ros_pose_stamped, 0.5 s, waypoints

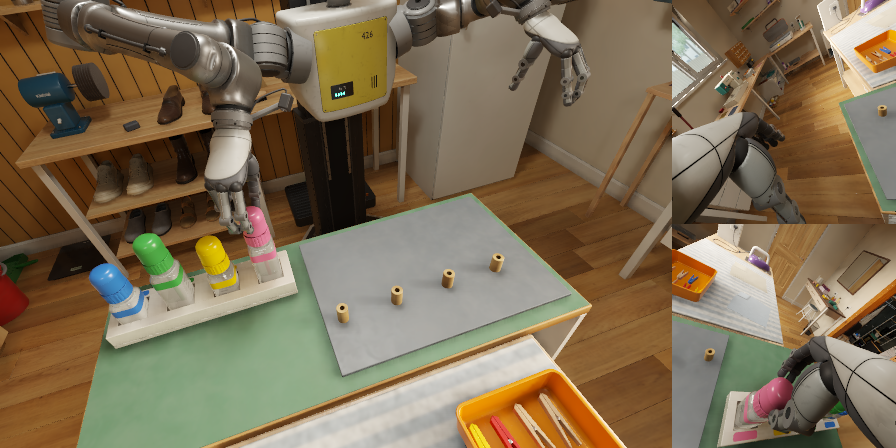R 523 -420 1036, 0 0 -100, 81 -58 0, 47, tips 13 19 134, 26 82 135, 7 82 135, -11 44 70. L 530 242 1096, 0 0 -100, -96 -29 0, 104, tips 9 10 133, 25 -112 135, 7 -113 135, -11 -113 131. Base. Camera 1024 -445 1413, -70 26 -66, 42 90 -9
right_pose: {position: {x: 0.5231, y: -0.4196, z: 1.0360}, orientation: {x: -0.890, y: -0.457, z: 0.000, w: 0.001}}
right_gripper: {position: 0.0472}
right_thumb: {thumb_x: 0.0134, thumb_y: 0.0188, thumb_z: 0.1340}
right_index: {index_x: 0.0256, index_y: 0.0823, index_z: 0.1353}
right_middle: {middle_x: 0.0072, middle_y: 0.0822, middle_z: 0.1352}
right_ring: {ring_x: -0.0110, ring_y: 0.0437, ring_z: 0.0696}
left_pose: {position: {x: 0.5304, y: 0.2416, z: 1.0960}, orientation: {x: -0.803, y: 0.596, z: 0.000, w: 0.001}}
left_gripper: {position: 0.1037}
left_thumb: {thumb_x: 0.0088, thumb_y: 0.0099, thumb_z: 0.1331}
left_index: {index_x: 0.0249, index_y: -0.1125, index_z: 0.1348}
left_middle: {middle_x: 0.0065, middle_y: -0.1126, middle_z: 0.1353}
left_ring: {ring_x: -0.0114, ring_y: -0.1133, ring_z: 0.1313}
base: {forward: 0.0000, left: 0.0000, turn_left: 0.000}

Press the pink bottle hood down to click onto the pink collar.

right_pose: {position: {x: 0.5232, y: -0.4180, z: 1.0640}, orientation: {x: -0.890, y: -0.457, z: 0.000, w: 0.001}}
right_gripper: {position: 0.0338}
right_thumb: {thumb_x: 0.0148, thumb_y: 0.0258, thumb_z: 0.1340}
right_index: {index_x: 0.0256, index_y: 0.0745, index_z: 0.1353}
right_middle: {middle_x: 0.0071, middle_y: 0.0744, middle_z: 0.1352}
right_ring: {ring_x: -0.0108, ring_y: 0.0435, ring_z: 0.0712}
left_pose: {position: {x: 0.5303, y: 0.2418, z: 1.0960}, orientation: {x: -0.803, y: 0.596, z: 0.000, w: 0.001}}
base: {forward: 0.0000, left: 0.0001, turn_left: 0.000}
